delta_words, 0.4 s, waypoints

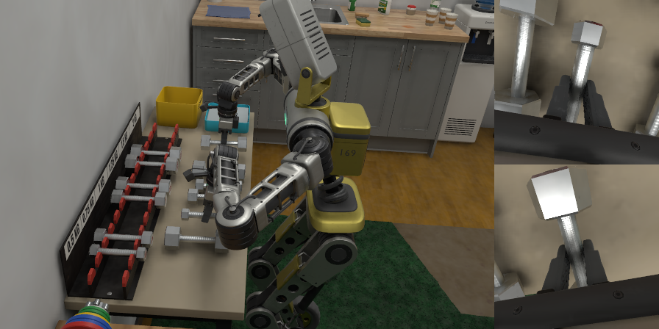R -38 882 1601, -6 100 0, 1 0 100, 19. L -72 884 1170, -24 97 1, 2 0 100, 19. Base. Camera 942, 3 52 86, 100 -5 0

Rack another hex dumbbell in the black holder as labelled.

R left 41 up 69 near 39 tipaway 0 close 19 L left 34 up 69 near 37 tipaway 0 close 18 B500500500
